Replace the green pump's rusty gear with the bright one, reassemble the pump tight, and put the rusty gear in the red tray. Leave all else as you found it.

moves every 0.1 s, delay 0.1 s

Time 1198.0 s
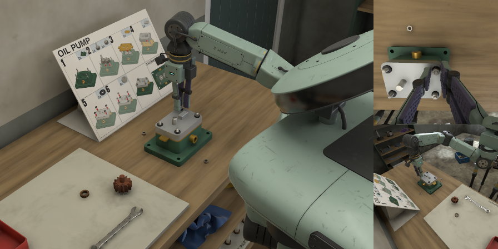C535 R493686540500600500547500588019e569651500

R501501500500442500500e501500500
R501501500500442500500
R501499500500443500500e501501500
R500500500500444500500e500498499
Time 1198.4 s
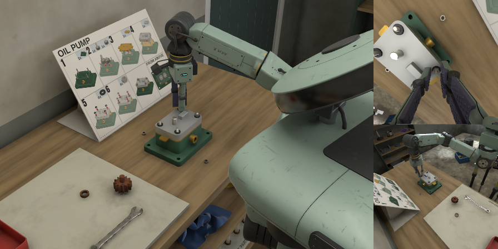C535 R493686540500600500466500594019e569653501

R500500500500442500500
R500500500500443500500e500502501
R500500501500445500500e500496499
R500500501500451500500
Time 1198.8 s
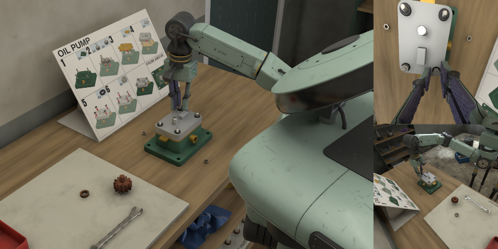C535 R493686540500600500407500537019e569653501

R500500500500461500500
R500500500500477500500
R500500500500491500500
hold
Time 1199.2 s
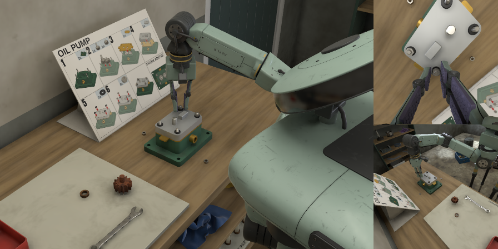C535 R493686541500600500400500491019e569654501

hold
R500500500500500500481
hold
hold
hold
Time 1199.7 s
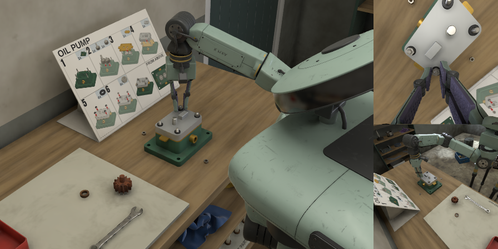C535 R493686541500600500400500490014e569654501

hold
hold
hold
hold
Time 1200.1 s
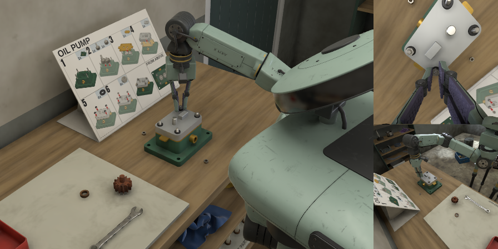C535 R493686541500600500400500490011e569654501

R500500500500504500500
R500500500500523500500
R500500500500544500500
R500500500500555500500
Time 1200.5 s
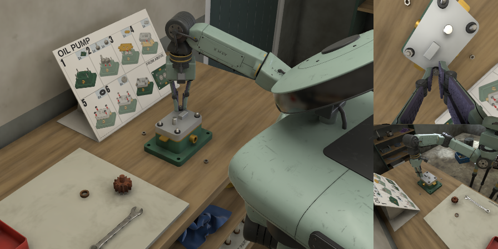C535 R493686540500600500400500504011e569653501

R500500500500558500500e502484493
R500500500500557500500
R500500500500557500500
R500500500500557500500
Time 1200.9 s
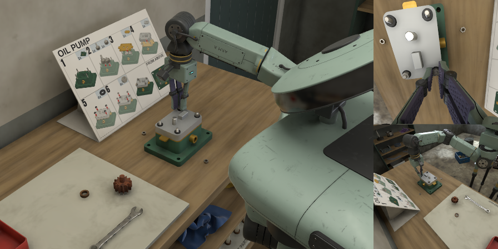C535 R493686540500600500434500575011e570647499

R500500500500557500500
R500500500500556500500e500497498
R500500500500557500500
R500500500500556500500e499502501
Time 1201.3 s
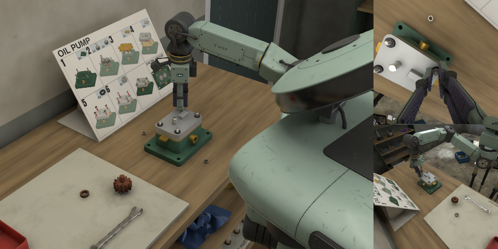C535 R493686540500600500513500599011e570643496

R500500500500556500500
R500500500500557500500e500502501
R500500500500556500500e500502502
R500500500500549500500
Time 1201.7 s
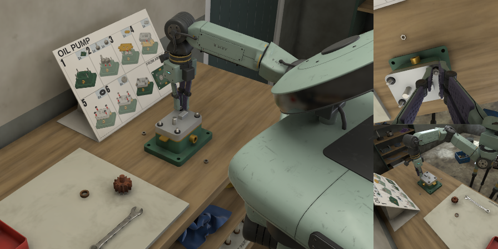C535 R493686540500600500582500557011e570643496

R500500500500541500510e499504502
R501500500500524500508
hold
hold
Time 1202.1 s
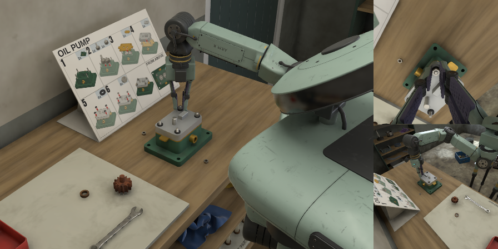C535 R493686541500600500600500504018e570644497

R499500500500496500500
R499501500499477500500
R500500500500456500500
R500500500500445500500
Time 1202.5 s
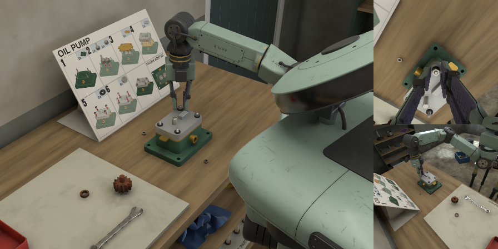C535 R493686540500600500599500516019e570645497

R500500499500443500500
R500500499500443500500
R500500500500443500500
R500500500500443500500e499506503
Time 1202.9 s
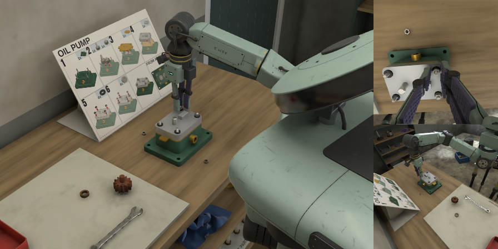C535 R493686540500600500555500583019e570651500

R500501500500443500500e500500500
R501500500500443500500
R501500500500443500500e501501500
R500500500500442500500e500499500
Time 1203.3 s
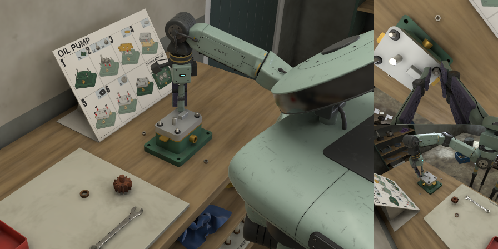C535 R493686540500600500476500597019e570653501

R500500500500443500500
R500500500500442500500e500500500
R500501501500445500500e501496498
R500500500501452500500
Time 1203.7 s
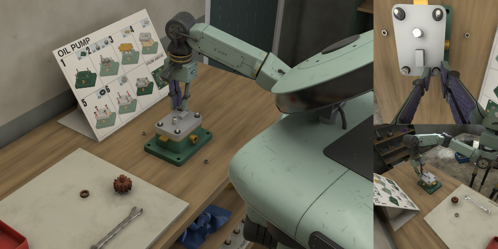C535 R493686540500600500411500546019e569653501

R500500500500462500500
R500500500500478500500
hold
hold
